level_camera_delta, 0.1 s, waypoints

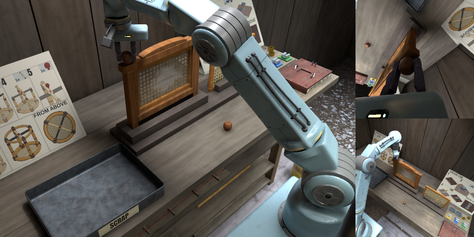R -157 467 860, 0 100 -1, -100 0 -6, 28. Base. Camera 779, 0 63 78, 100 0 0

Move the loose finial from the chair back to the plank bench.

R506500490501396501473 B501500500
